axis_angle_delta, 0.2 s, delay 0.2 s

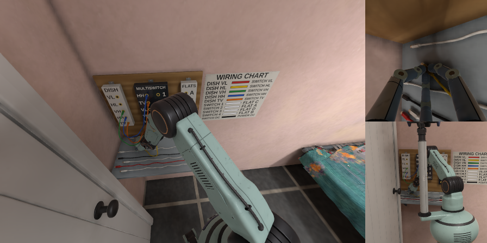R 625 245 861, 62 36 -70, -59 -37 -72, 8, tips 0 -9 147, 12 6 148, -12 6 148. Base. Head -25 43. Camera 47 175 1544, 66 -31 -69, -42 -91 0

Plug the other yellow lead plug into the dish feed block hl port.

position: 0.0 0.0 0.0; gripper: 0.0; thumb: 0.0 1.9 -1.1; index: -2.5 -1.4 -1.8; middle: 2.5 -1.3 -1.8
